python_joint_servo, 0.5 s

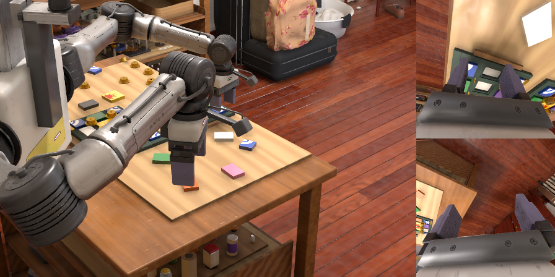R joints 113 45 -87 107 112 -104 66, 460 -203 359, 0 0 -100, 0 -100 0, 94. L joints 100 90 -112 97 88 -78 -23, 389 606 81, 0 0 -100, -49 -87 0, 56. Torso joints 229. Base. Camera 684 -1209 991, -16 86 -49, 98 18 -1
right.servo_j([1.979, 0.780, -1.510, 1.867, 1.958, -1.810, 1.144])
right.gripper.move(0.094)
left.servo_j([1.748, 1.577, -1.951, 1.685, 1.541, -1.369, -0.403])
left.gripper.move(0.056)
torso.move(0.229)
base.move(0.000, 0.000, 0.000)

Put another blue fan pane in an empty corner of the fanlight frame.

right.servo_j([1.983, 0.779, -1.508, 1.864, 1.963, -1.815, 1.143])
left.servo_j([1.803, 1.306, -2.057, 1.719, 1.594, -1.309, 0.104])
torso.move(0.226)
